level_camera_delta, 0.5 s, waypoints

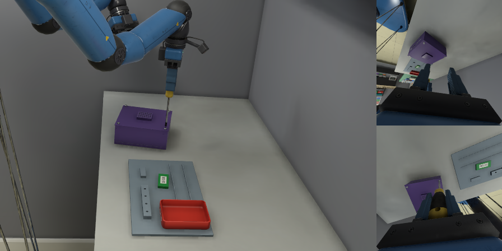R 2 511 1479, 0 100 0, -5 0 -100, 31. L -147 485 1741, 42 80 -44, 81 -11 58, 44. Base. Camera 735, 4 40 92, 99 -11 0

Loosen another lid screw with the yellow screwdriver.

R499500497499629499469 L500500500 B500500500
